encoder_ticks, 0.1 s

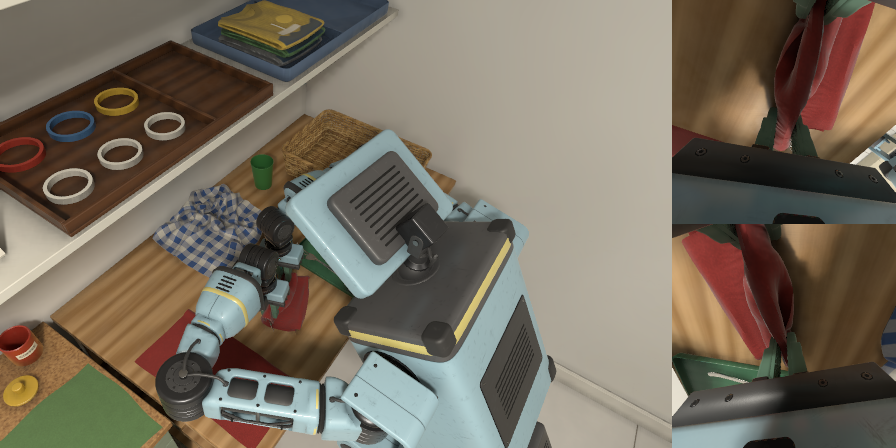R joints 133 10 -99 90 103 -86 -31, 480 5 832, -10 -4 -99, 94 33 -10, 10. L joints 128 35 -93 114 97 -87 9, 442 114 831, -8 -3 -100, -94 -34 9, 20. Torso joints 295. Base. Camera 11 573 1867, 33 -58 -74, -83 -56 7
3558,2164,922,3076,3225,1073,1694,10,3503,2444,993,3347,3156,1057,2147,20,295,0,0,2048

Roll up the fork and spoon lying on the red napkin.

3568,2179,918,3106,3182,1108,1746,8,3513,2438,987,3349,3111,1056,2128,17,295,0,0,2048
